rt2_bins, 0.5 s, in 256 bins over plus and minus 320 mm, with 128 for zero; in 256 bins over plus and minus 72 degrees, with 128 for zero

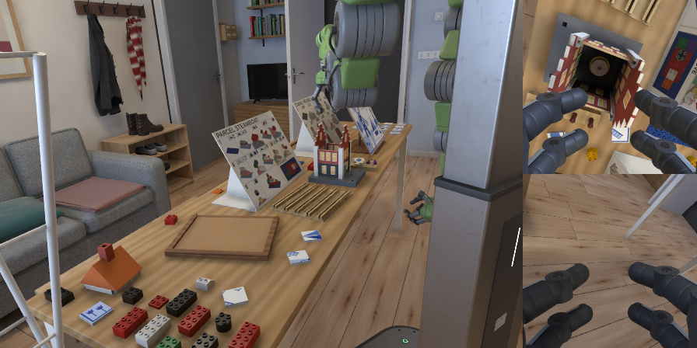R 322 -364 635, 88 -22 -42, 5 -84 55, 29, tips 18 -23 147, 18 22 147, -18 22 147, -18 -22 147. L 556 -130 1044, 2 1 -100, 67 74 2, 35, tips 18 25 147, 18 -25 147, -18 -25 146, -18 25 146. Base. Camera -459 774 1278, 81 -47 -34, -52 -85 -7

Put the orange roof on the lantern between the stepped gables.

0 128 128 128 128 128 128 195 128 128 128 128 128 128 128 128 128 128 128 128 150 182 136 126 124 194 181 128 128 128 128 128 128 128 128 128 128 128 128 128 128 128
